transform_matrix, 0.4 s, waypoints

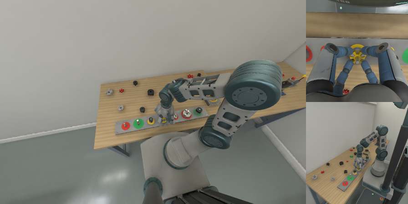R 293 10 44, 0 0 -100, 70 71 0, 36, tips 0 -26 157, 28 0 157, 0 29 157, -27 0 157. Base. Head -12 56. Camera 9 148 686, 54 -12 -83, -21 -98 0
matrix: -0.710 0.704 -0.002 0.293 0.704 0.710 -0.003 0.010 -0.001 -0.003 -1.000 0.044; gripper: 0.036; thumb: 0.000 -0.026 0.157; index: 0.028 0.000 0.157; middle: 0.000 0.029 0.157; ring: -0.027 0.000 0.157
base: 0.000 0.000 0.000
head: -0.215 0.979

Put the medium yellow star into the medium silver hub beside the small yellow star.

matrix: -0.711 0.703 -0.002 0.293 0.703 0.711 -0.005 0.010 -0.002 -0.005 -1.000 0.047; gripper: 0.051; thumb: 0.000 -0.035 0.157; index: 0.035 0.000 0.157; middle: 0.000 0.035 0.157; ring: -0.036 0.000 0.157
head: -0.212 0.976
